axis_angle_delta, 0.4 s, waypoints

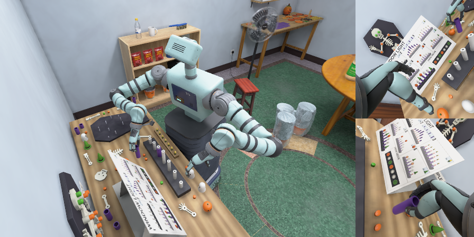R 466 -41 125, 0 0 -100, 93 37 0, 19, tips 13 23 104, 20 55 105, 5 55 105. L 420 350 251, 0 0 -100, -91 42 0, 81, tips 13 10 103, 18 -89 104, 3 -90 105. Base. Camera 833 635 957, -55 -53 -65, -68 73 -2

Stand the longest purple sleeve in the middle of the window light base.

right position: -3.5 5.6 5.5; rotation: -0.03 -0.01 1.00 3.8; gripper: 0.5; thumb: 0.1 0.3 0.0; index: 0.0 -0.2 0.0; middle: 0.0 -0.2 -0.1
left position: 0.0 0.0 0.0
base: 0.0 0.0 0.0
